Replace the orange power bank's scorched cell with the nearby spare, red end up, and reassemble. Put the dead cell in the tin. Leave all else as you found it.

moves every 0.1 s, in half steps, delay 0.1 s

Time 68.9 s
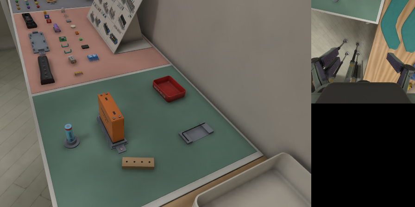C542 R435571294500600500562500421120e409538377

hold
B505499494
B518498479
B534496462
B545494451
B545493451
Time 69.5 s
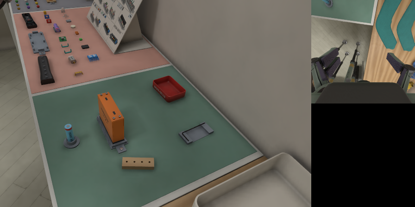C542 R443571290500600500555500417120e421537375

B538495458
B521497476
hold
hold
hold
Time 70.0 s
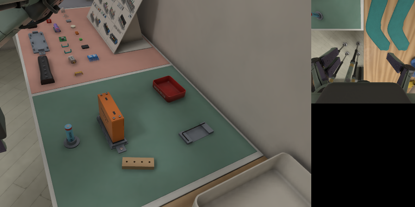C542 R456571283500600500546500411120e446537368

hold
hold
hold
R500498500
R500490500e500490500
R500474500e500472500
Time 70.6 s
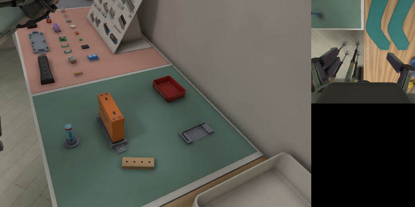C542 R455571283500600500547500412120e445537369

R500460500e500460500
R500458500e500456500
R500466500e500464500
R500480500e500478500
hold
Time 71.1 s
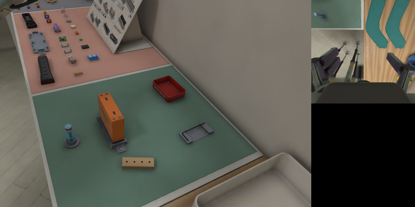C542 R455561283500600500547500412120e445528369

hold
R500500500
hold
R500500500500500500460
R509506509500500500460
R519514522500500500460
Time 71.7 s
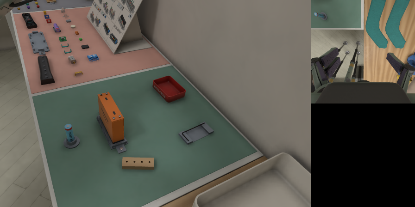C542 R455561283500600500547500412118e445527369

R538526542500500500460
R555536560500498500460
R569546573500498500460
R576550579500498500460
R578552583500498500460e465528548
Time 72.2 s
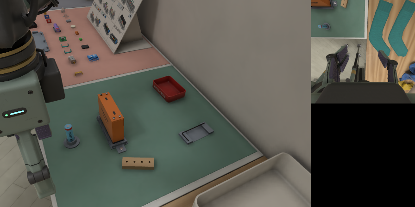C542 R469570298499600500547500412078e444538378

R578550583502498499460e460512541
R578548583501496497500e470522534
R580552583e469512528
R578552583501498497500e475506521
R578550584501496497500
